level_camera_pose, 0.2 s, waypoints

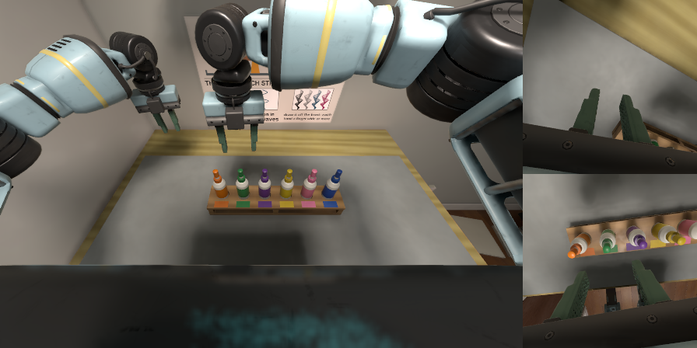R -53 277 318, -1 100 0, 99 1 10, 57. L -292 337 474, 0 100 1, 97 0 25, 28. Base. Head 0 50. Camera 1408, 0 77 64, 100 0 0
R487569329499600500599501510057 L427584369500600501597500525028 B500500500 E500500

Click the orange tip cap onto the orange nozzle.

R490566330500600499600500510060 L427585369500600501597500525028
